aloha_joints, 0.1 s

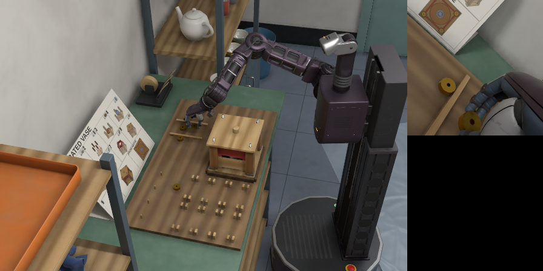R joints 112 24 -121 91 70 -63 90, 600 -85 67, 0 0 -100, 97 -26 0, 19, tips 12 24 104, 20 56 105, 5 56 105, -8 35 48, -18 35 43. Torso joints 545. Base. Camera 491 1536 1468, 3 -74 -67, -100 -1 -4
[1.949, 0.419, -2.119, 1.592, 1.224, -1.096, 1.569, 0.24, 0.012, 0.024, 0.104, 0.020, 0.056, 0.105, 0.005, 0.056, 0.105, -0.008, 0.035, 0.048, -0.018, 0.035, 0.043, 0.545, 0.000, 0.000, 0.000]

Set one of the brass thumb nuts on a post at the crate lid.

[2.032, 0.425, -2.087, 1.573, 1.325, -1.141, 1.482, 0.06, 0.013, 0.036, 0.101, 0.019, 0.050, 0.104, 0.005, 0.050, 0.102, -0.008, 0.035, 0.048, -0.018, 0.035, 0.043, 0.546, 0.000, 0.000, 0.000]
